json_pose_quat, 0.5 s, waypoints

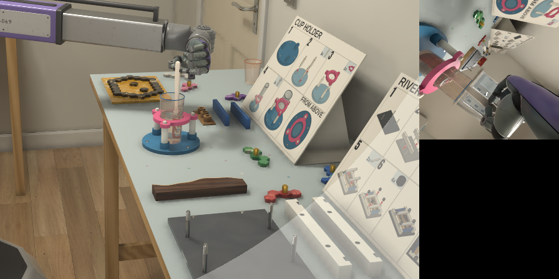R 723 -271 189, -69 -73 -2, 73 -69 0, 0, tips 17 37 104, 19 58 104, 7 33 70, -8 29 64, -17 31 56. Base. Camera 818 -1888 659, 0 93 -37, 100 2 4
{"arm": {"position": [0.723, -0.271, 0.189], "rotation": [0.277, 0.655, 0.281, -0.644], "gripper": 0.000, "thumb": [0.017, 0.037, 0.104], "index": [0.019, 0.058, 0.104], "middle": [0.007, 0.033, 0.070], "ring": [-0.008, 0.029, 0.064], "little": [-0.017, 0.031, 0.056]}, "base": [0.000, 0.000, 0.000]}

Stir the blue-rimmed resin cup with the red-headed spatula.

{"arm": {"position": [0.711, -0.308, 0.189], "rotation": [0.276, 0.656, 0.281, -0.644], "thumb": [0.017, 0.039, 0.102], "index": [0.020, 0.052, 0.100], "ring": [-0.008, 0.029, 0.062], "little": [-0.017, 0.031, 0.057]}}
